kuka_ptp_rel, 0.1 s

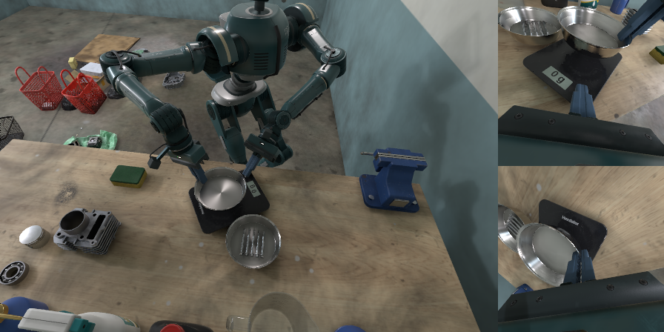R joints 63 103 -61 107 -77 70 -104, 377 -496 82, 33 14 -93, -89 -30 -36, 4. L joints 91 -20 -111 68 -118 17 -137, 414 -350 33, 22 -82 -53, -96 -26 1, 0. Torso joints 346. Camera 777 -659 664, -47 41 -78, 62 78 4

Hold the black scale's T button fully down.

R: PTP_REL {A1 -0.45, A2 0.00, A3 -0.55, A4 0.52, A5 -0.68, A6 -1.03, A7 0.42}
R: GRIP(0.0)
L: PTP_REL {A1 0.00, A2 0.01, A3 0.02, A4 0.03, A5 -0.06, A6 0.03, A7 0.04}
